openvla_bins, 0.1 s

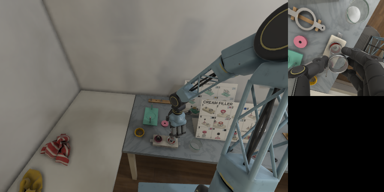R 198 227 862, 4 77 63, 25 61 -75, 43, tips 0 -30 176, 30 22 176, 0 36 179, -30 21 176. Base. Camera 1737, 0 -73 -68

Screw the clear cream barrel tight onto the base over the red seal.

128 131 131 129 127 129 48 128 128 128 128 128 128 128 128 128 128 128 128 128 128 128
